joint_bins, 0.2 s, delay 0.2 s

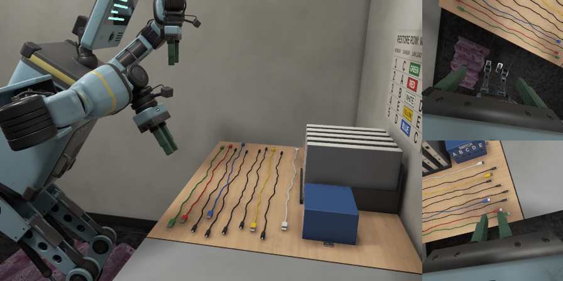R joints 139 72 -88 135 -104 92 -105, 464 -323 203, 51 -12 -85, -23 -97 0, 22. L joints 164 28 -87 92 129 -110 72, 415 120 402, 0 0 -100, 0 -100 0, 110. Torso joints 332. Base. Camera 607 -1319 509, -3 96 -27, 100 4 1

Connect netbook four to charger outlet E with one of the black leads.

128 128 128 128 128 128 128 51 128 128 128 128 128 128 128 255 128 128 128 128
